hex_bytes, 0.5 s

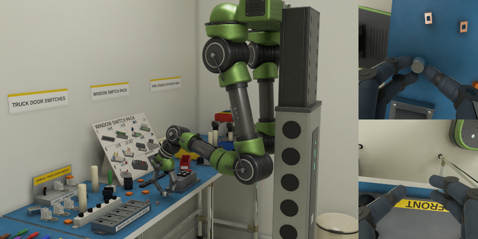R 317 493 2038, 0 100 0, -27 0 -96, 30, tips 0 -24 145, 12 23 147, -12 23 147. L -62 521 1489, 5 100 -5, -93 6 35, 8, tips 0 14 145, 12 -16 147, -12 -6 146. Base. Camera 545, 0 16 99, 100 1 0

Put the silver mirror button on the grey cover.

800800800800800800C1E8008008008008008008008008004A57A45677EF8199C7FFF800800800800800800800810801800800800
